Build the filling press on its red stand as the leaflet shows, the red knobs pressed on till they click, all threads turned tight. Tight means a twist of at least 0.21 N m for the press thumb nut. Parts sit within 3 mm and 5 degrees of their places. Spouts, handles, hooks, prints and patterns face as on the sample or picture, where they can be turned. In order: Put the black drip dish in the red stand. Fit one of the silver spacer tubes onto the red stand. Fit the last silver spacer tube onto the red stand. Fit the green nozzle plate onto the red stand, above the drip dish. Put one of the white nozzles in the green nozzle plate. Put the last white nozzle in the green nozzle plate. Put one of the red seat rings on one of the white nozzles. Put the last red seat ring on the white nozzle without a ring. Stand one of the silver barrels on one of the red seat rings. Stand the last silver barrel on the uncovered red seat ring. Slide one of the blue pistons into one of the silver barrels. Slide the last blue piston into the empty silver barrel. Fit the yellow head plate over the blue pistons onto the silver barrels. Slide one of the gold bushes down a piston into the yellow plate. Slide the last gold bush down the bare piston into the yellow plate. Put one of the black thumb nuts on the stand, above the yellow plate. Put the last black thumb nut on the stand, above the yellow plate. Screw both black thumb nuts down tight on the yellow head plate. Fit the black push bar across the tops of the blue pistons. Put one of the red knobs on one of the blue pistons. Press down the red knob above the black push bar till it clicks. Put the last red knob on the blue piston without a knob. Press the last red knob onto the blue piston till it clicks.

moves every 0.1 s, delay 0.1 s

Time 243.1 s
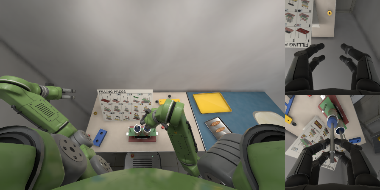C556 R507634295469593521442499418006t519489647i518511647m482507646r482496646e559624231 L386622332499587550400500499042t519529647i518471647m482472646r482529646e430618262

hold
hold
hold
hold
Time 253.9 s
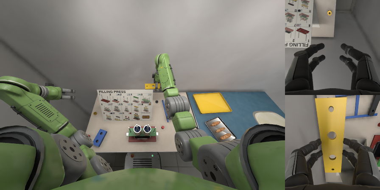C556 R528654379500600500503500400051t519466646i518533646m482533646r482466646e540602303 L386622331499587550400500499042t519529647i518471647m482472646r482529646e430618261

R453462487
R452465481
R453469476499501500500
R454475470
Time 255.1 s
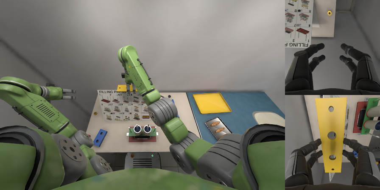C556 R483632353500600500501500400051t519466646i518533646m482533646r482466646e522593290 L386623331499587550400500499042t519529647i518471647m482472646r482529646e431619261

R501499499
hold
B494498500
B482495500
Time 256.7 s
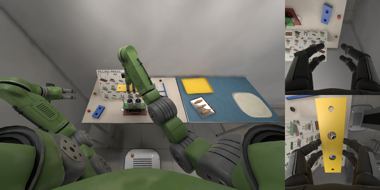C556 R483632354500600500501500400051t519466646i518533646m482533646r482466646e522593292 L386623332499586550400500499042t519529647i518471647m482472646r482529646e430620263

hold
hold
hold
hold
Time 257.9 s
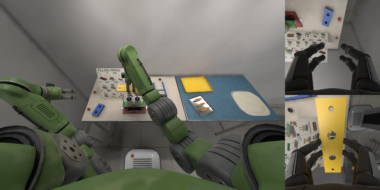C556 R483633353500600500501500400051t519466646i518533646m482533646r482466646e522594290 L386623331499587550400500499042t519529647i518471647m482472646r482529646e431619261

R499521500
R500516499
R500508499
hold
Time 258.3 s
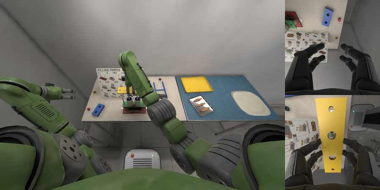C556 R482641353500600500501500400051t519466646i518533646m482533646r482466646e522598290 L386623331499587550400500499042t519529647i518471647m482472646r482529646e431619261

L501499499
R501499499
R502501498
R502512498500499500500
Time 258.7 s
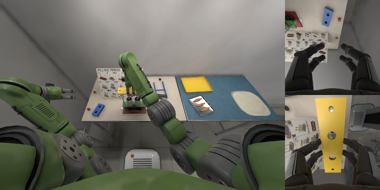C556 R482641354500600500501500400051t519466646i518533646m482533646r482466646e522598290 L386623331499587550400500499042t519529647i518471647m482472646r482529646e431619261

R502523498
R502530498
R502530498501500500500
R502528497
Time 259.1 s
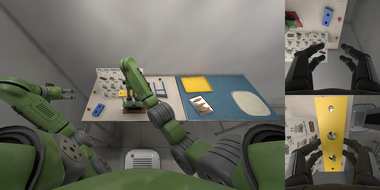C556 R482651354500600500502500400048t519467646i518531646m482533646r482466646e522605289 L386623331499587550400500499042t519529647i518471647m482472646r482529646e431619261

R501519498t500516495i500484495m500469490r500531491
R501508498t500488505i500522509m500516506r500489504
Rt500479507i500534511m500530510r500478506
Rt500483505i500530507m500534508r500473506
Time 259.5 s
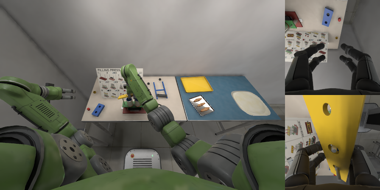C556 R482659353500600500502500400019t519480644i518515643m482515643r482483644e523609288 L386623331499587550400500499042t519529647i518471647m482472646r482529646e431619261

Ri500511502m500524503r500481503
Ri500501499m500503500r500494500
Rt500501500i500496499m500493499r500504499
Ri500496499m500490499r500507499
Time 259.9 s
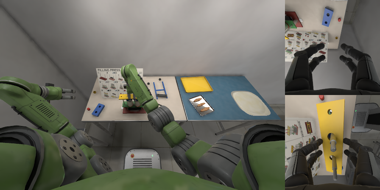C556 R482658353500600500502500400051t519468647i518535647m482540648r482462648e523609288 L386623331499587550400500499042t519529647i518471647m482472646r482529646e431619261

Ri500496499r500506499
Ri500496500
Rm500498500
Ri500497500r500501500
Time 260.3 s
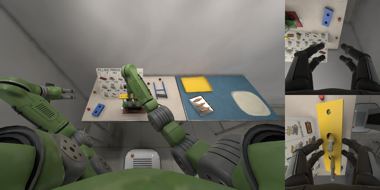C556 R482658353500600500502500400046t519469647i518531646m482532647r482468646e523609288 L386623331499587550400500499042t519529647i518471647m482472646r482529646e431619261

hold
hold
hold
Ri500499500
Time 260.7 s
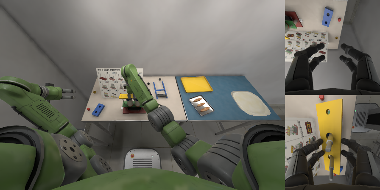C556 R482658353500600500502500400045t519469647i518530647m482531647r482469646e523609288 L386623331499587550400500499042t519529647i518471647m482472646r482529646e431619261

Ri500501500
hold
hold
hold
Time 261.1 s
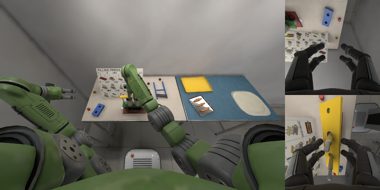C556 R482658353500600500502500400045t519469647i518530647m482531647r482469646e523609288 L386623331499587550400500499042t519529647i518471647m482472646r482529646e431619261

R501493499t500497500i500504500m500503500r500497500
R501488499t500491500i500509500m500509500r500491500
R501486501t500490500i500510500m500510500r500490500
R501486504i500508500
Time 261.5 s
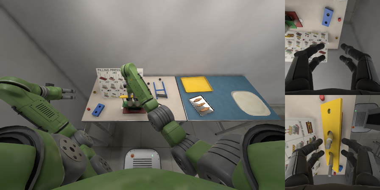C556 R482655353500600500502500400056t519463647i518536647m482536647r482464647e523607289 L386623331499587550400500499042t519529647i518471647m482472646r482529646e431619261

R501488507
R501491509
R502495511
R502498512
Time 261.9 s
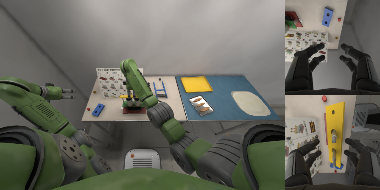C556 R482651357500600500502500400066t519459647i518541647m482541647r482459646e522603293 L386623331499587550400500499042t519529647i518471647m482472646r482529646e431619261

R501502510500500501500
R500506507
R501505502
R501502497
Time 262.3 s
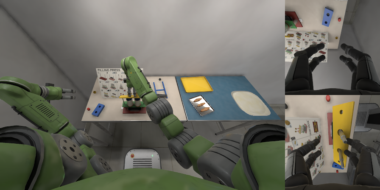C556 R482653361500600499502499400066t519458647i518541647m482541647r482459646e521603295 L386623331499587550400500499042t519529647i518471647m482472646r482529646e431619261

R501501495
R501501495
R502501495
R501501495
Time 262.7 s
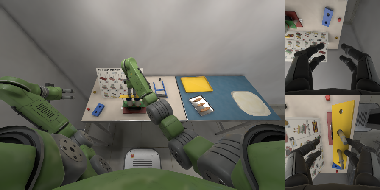C556 R482654360500600500502500400066t519458647i518541647m482541647r482459646e522604294 L386623331499587550400500499042t519529647i518471647m482472646r482529646e431619261

R501501495
R501502495
R501503496
R501502496
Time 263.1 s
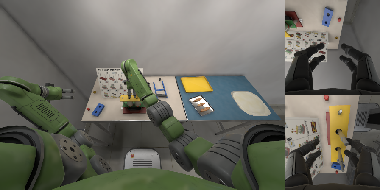C556 R482655358500600500502500400066t519458647i518541647m482541647r482459646e522605293 L386623331499587550400500499042t519529647i518471647m482472646r482529646e431619261

R501502496
R501502496
R501502496
R502502496
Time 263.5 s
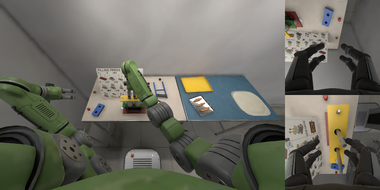C556 R482656357500600500502500400066t519458647i518541647m482541647r482459646e522606292 L386623331499587550400500499042t519529647i518471647m482472646r482529646e431619261

hold
R501500499
hold
hold
hold
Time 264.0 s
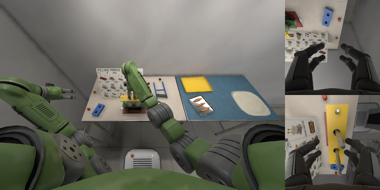C556 R482657357500600500502500400066t519458647i518541647m482541647r482459646e522607291 L386623331499587550400500499042t519529647i518471647m482472646r482529646e431619261

hold
R502499498
hold
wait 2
R508488496500505503500t500506500i500494500m500495500r500506500 L502508505500496500500
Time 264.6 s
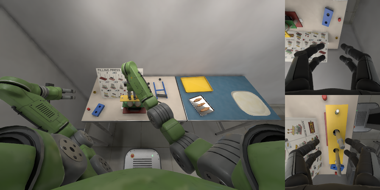C556 R482656356500600500502500400066t519458647i518541647m482541647r482459646e522607291 L386623331499587550400500499042t519529647i518471647m482472646r482529646e431619261

R517478492500510506500t500511500i500489500m500489500r500511500 L503519512500492500500
R534475488501515510500t500508500i500492500m500492500r500508500 L505534516500489500500
R550477485502520513500t500506499i500490499m500490498r500510499 L506546518499486500500
R559479484502521513500t500502500i500498500m500498499r500501500 L506554519499484500500
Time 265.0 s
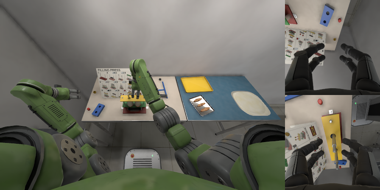C556 R496647352486599504480501402048t519468647i518532646m482532647r482468646e534611283 L388637338492587548401500483042t519529647i518471647m482472646r482529646e435629262

R562481485503520512500t500504499i500495499m500495499r500505499 L505557518499483500500
R563483487503519510500t500512497i500484496m500483496r500516496 L504558517498481500500
R562485488503518509500t500502500i500497500m500497500r500503500 L503557516498481500500
R562485490503517508500t500508499i500488498m500488498r500512498 L502552513499483499500
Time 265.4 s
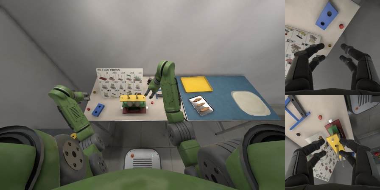C556 R521639348472595516453501412028t519476645i518521644m482521644r482479644e547616271 L388662346480589541409499458042t519529647i518471647m482472646r482529646e439637261

R562485491503517506500t500495502i500508502m500508502r500492502 L501544509499486499500
R563485491504518505500m500507502 L501533505499491500500
R563484491504518504500i500509502r500491502 L501523502500495500500
R563485491503517504500 L501512499
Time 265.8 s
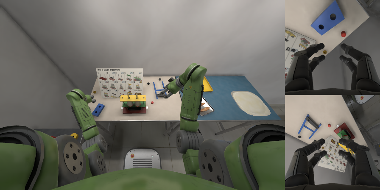C556 R547632345469591529432500427039t519472647i518527646m482527647r482473646e555618263 L388678349476590537417500445042t519529647i518471647m482472646r482529646e441640261

R563485492503517503500 L500503498500499500500
R563485492503518502500e513493496
R562484492503518501500
R562485491503519501500
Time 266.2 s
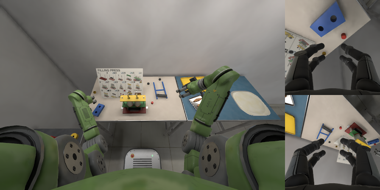C556 R574626342474588541415500447041t519472647i518529647m482528647r482471647e561616261 L388679349475590536417500444042t519529647i518471647m482472646r482529646e441640261

R561486491502519501500
R561486490501520500500
R559487489501521499500
R553491488500521499500
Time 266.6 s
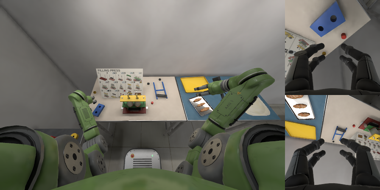C556 R600620339486586549404500474041t519472647i518529647m482528647r482471647e569614263 L388679349475590536417500444042t519529647i518471647m482472646r482529646e441640261

R544496488499520499500 L500499499
R531502490499516499500
R518506492500511499500
R508505495500506500500
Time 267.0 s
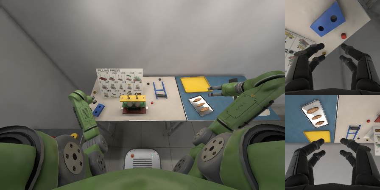C556 R615621335498587550400500497041t519472647i518529647m482528647r482471647e572616263 L388679349475590536417500444042t519529647i518471647m482472646r482529646e441640261

hold
hold
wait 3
R499500499 L499499499
R498500499
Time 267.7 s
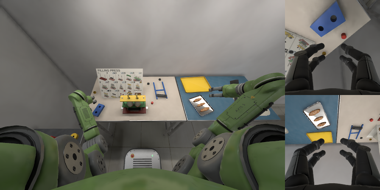C556 R616621334499587550400500499041t519472647i518529647m482528647r482471647e572616263 L388679349475590536417500444042t519529647i518471647m482472646r482529646e441640261

L499500500
hold
hold
hold
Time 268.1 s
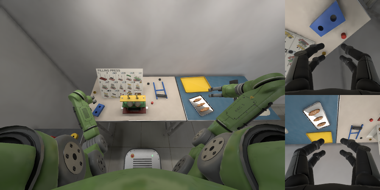C556 R615622335499587550400500499041t519472647i518529647m482528647r482471647e572616263 L388679349475590536417500444042t519529647i518471647m482472646r482529646e441640261

B506503500
B516507500
B528511500
L497503504 B538515500
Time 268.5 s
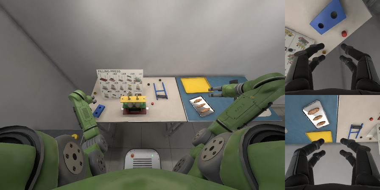C556 R615621336499586551400499499041t519472647i518529647m482528647r482471647e571616266 L387678351475589537417500444042t519529647i518471647m482472646r482529646e440640265

B545519500
B549521500
B551521500
B549520500
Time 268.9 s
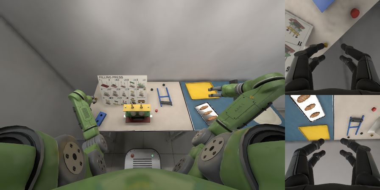C556 R615622334499587550400500499041t519472647i518529647m482528647r482471647e573616262 L388679349475590536417500444042t519529647i518471647m482472646r482529646e441640260

B544519499
B537516499
B528512500
B517507501
